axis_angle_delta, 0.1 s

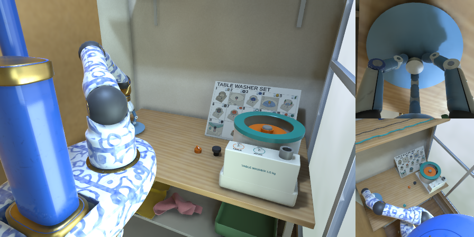R 533 324 25, 0 0 -100, -5 -100 0, 33, tips 0 -24 146, 22 13 147, -22 13 147. Base. Camera -396 -437 569, 83 40 -39, 43 -90 0

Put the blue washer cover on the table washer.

position: 0.0 0.0 -0.1; rotation: 0.53 -0.85 -0.08 0.1; gripper: 3.0; thumb: 0.0 -0.1 0.0; index: -0.5 -0.3 0.0; middle: -0.1 0.0 0.0
base: 0.0 0.0 0.0
